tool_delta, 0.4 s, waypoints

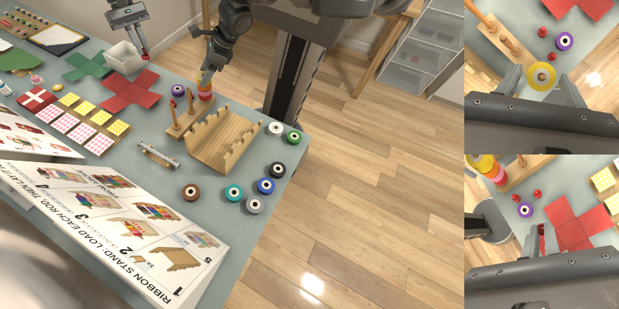R -269 455 679, 29 89 -35, -77 0 -64, 11. L -73 491 608, -45 89 -2, -4 0 100, 66. Camera 1437, 3 84 53, 100 -3 0

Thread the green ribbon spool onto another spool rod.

R523483510500500500489 L476475453495499513500
